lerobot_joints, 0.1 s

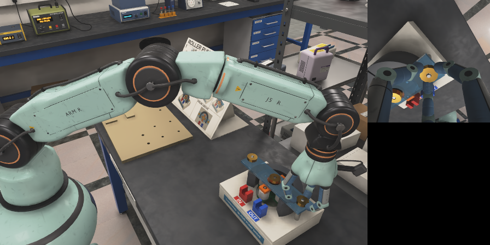R joints 53 56 49 5 72 123, 405 -536 136, 0 0 -100, -100 -6 0, 23, tips 0 -18 146, 16 9 146, -20 10 147. Torso joints 302. Base. Camera -112 -650 691, 58 58 -58, 70 -72 -3
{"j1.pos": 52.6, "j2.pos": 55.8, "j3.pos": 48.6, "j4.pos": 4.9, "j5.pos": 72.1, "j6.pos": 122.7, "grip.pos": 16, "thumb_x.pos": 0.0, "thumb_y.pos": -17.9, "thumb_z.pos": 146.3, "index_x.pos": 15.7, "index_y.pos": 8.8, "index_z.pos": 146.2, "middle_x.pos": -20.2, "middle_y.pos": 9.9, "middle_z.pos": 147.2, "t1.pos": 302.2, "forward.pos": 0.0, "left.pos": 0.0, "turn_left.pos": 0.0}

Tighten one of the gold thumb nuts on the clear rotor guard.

{"j1.pos": 52.5, "j2.pos": 55.2, "j3.pos": 49.5, "j4.pos": 4.9, "j5.pos": 71.8, "j6.pos": 123.7, "grip.pos": 20, "thumb_x.pos": 0.0, "thumb_y.pos": -21.9, "thumb_z.pos": 146.3, "index_x.pos": 18.7, "index_y.pos": 11.8, "index_z.pos": 146.2, "middle_x.pos": -24.2, "middle_y.pos": 10.9, "middle_z.pos": 147.2, "t1.pos": 302.2, "forward.pos": 0.1, "left.pos": 0.1, "turn_left.pos": 0.0}
